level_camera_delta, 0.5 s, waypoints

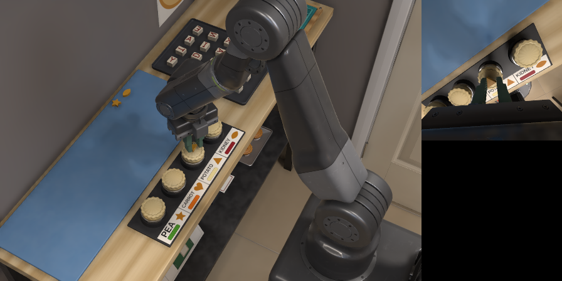R -44 1158 880, 0 100 0, 86 0 52, 19. Base. Camera 1226, 0 79 61, 100 0 0

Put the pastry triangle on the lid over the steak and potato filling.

R500507500500500500512 B499500500
